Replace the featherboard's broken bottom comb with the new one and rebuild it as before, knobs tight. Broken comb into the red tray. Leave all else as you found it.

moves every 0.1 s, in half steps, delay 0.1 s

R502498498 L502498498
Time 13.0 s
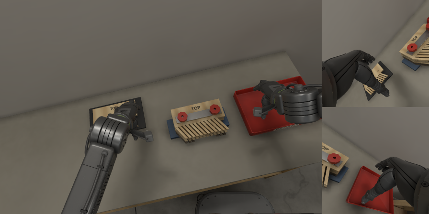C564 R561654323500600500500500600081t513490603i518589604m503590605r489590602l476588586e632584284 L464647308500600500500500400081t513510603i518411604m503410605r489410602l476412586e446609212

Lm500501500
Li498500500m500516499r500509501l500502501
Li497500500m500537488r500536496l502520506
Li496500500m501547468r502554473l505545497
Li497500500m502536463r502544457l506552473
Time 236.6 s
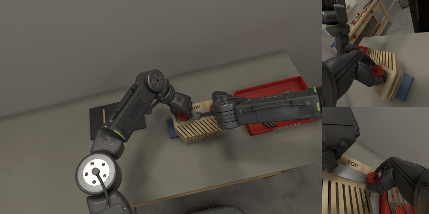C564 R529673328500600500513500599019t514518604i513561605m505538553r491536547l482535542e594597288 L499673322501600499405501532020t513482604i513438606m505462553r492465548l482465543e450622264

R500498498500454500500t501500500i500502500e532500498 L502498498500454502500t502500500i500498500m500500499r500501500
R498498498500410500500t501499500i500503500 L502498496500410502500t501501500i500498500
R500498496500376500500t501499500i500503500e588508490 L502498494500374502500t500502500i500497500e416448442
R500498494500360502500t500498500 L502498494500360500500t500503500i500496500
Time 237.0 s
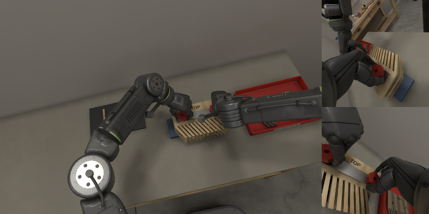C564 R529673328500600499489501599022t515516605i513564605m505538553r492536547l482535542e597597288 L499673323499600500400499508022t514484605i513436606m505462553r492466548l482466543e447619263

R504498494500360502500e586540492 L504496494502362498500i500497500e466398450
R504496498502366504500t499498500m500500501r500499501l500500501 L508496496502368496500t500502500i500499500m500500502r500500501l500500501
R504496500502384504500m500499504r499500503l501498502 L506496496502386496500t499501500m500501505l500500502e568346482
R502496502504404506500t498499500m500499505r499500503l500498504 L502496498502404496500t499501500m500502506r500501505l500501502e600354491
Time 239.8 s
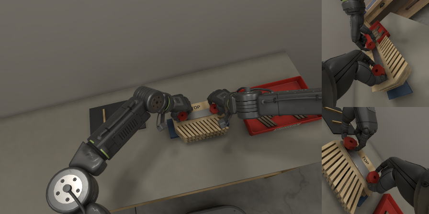C564 R529674328501600498456502590018t513520604i513563605m505538553r492535547l482535543e605595285 L499673323498600499404498473019t518482604i512438605m505463553r492465548l482465543e437619256

R500496500504614502500t501516496i502482496r500501500 L502498496500612496500t495494499i501508499m500500503r500500502e592514556
Rt500515496i501485497 L502498496500570496500t497489498i502514497m500500501r500500501
R500498498502532500500t501514496i500487497 Lt499482496i503520495r500499500l501500500
Rt502512497i501490498 Lm500500498r500499498l500500499
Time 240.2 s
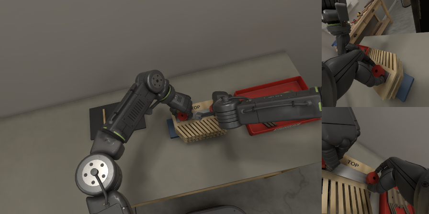C564 R529673328500600500511500599019t512518604i513560605m505538553r492536547l482535543e595597288 L499673323501600499404501530019t514482604i512439605m505463556r492465549l482466545e450623264

Rt502510498i501492498 Lt499483496i503517495
Ri501493499 Lt499486497i503515496m500499498l500499498
Rt502511498i501492498 Lt498489498i502512498
R500498498500502500500t502514498i501490498 L502498498500504502500i502511498e512490502
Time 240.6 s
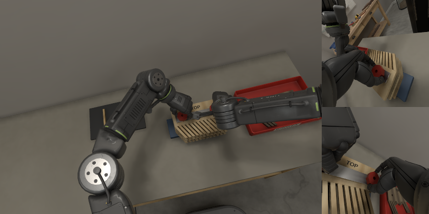C564 R529673328500600500514500599019t512517604i513561605m505538553r492536547l482535543e593597288 L500673323501600499405501532019t514482604i513440605m505462553r492464548l482465543e451623265

R500498498500506500500t502511498i501491498e490498498 L500498498500506502500t498491498i501510498e516482506
R502498498500504500500t501505499i500496499 Lt500496499i501504499e516482506
R502498498500498500500t500499500i499500500 L500498498502498500500t501500500i500501500
R500498498500460500500t500499500i500501500 L500498496502460500500t501501500i500499500
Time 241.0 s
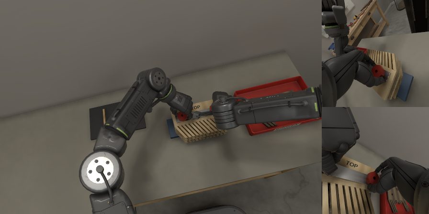C564 R529673328500600500516500599020t512517604i513561605m505538553r492536547l482535543e592597288 L500673323500600499406500534020t513483604i513439605m505462553r492464548l482465543e452621265

R498498498500416500500t500498500i500502500e562506496 L500498496502416500500t500501500i500499500e430472458
R498498496500380500500t500498500i500502500 L500498494500378500500t500502500i500498500
R500498496500362500500t500497500i500503500 L502498494500358498500t500504500i500497500e428426440
R504498494500360502500t500497500e590542494 L504498496500358498500t500503500
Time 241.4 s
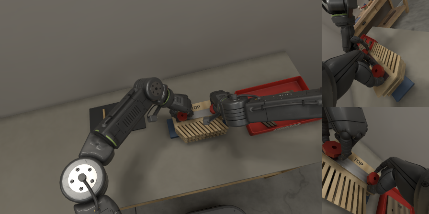C564 R529674328501600499474501597024t512515604i513564605m505538553r492536547l482535543e599597287 L499673323498600500400498492023t514485604i513436606m505462553r492464548l482465543e444617260

R504498498502364502500 L506498496502362496500
R504496500502378504500m500499503r500500501l500499502 L506498496502378496500m500501504r500500501l500501501
R502496502504398506500m500499505r500500503l500499503e542580508 L502496496502398496500t499500500m500501506r500503503l500502504e600350489
R502496500502418506500 L498494496502418496500m500501506r500502505l500501503e594390495
